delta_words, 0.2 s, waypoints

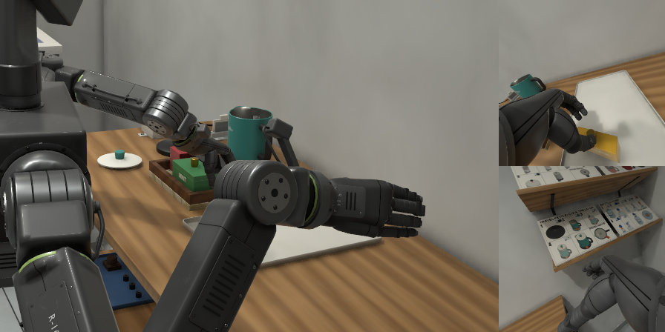R 172 376 939, 33 45 83, 94 -13 -31, 81, tips 13 -10 103, 18 89 104, 3 90 105, -11 90 102, -24 88 86. L -20 604 1562, 28 95 -16, -60 4 -80, 33, tips 13 -16 104, 20 -62 105, 5 -62 105, -8 -34 56, -18 -33 50. Base. Camera 724, 2 34 94, 100 -5 0

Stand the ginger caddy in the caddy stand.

R right 0 L down 6 away 1 close 7t500496501i500505500m500504501r500500500l500500500 B500500500
